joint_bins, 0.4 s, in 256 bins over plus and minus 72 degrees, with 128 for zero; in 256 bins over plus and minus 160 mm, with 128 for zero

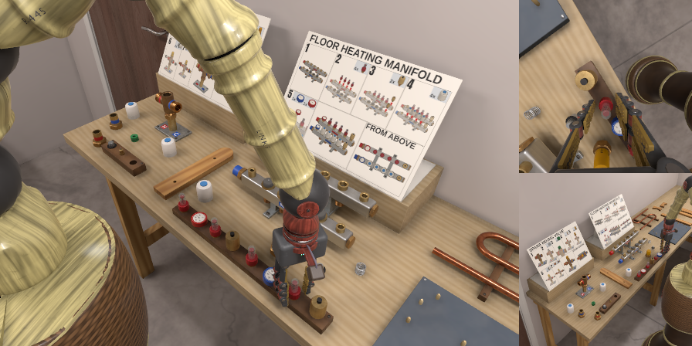R joints 63 22 33 101 1 24 -104, 256 -448 46, 0 0 -100, -64 77 0, 42. Torso joints 311. Base. Camera -201 -558 760, 70 29 -65, 38 -92 0

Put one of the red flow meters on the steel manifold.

128 128 128 128 128 128 128 1 128 128 128 128
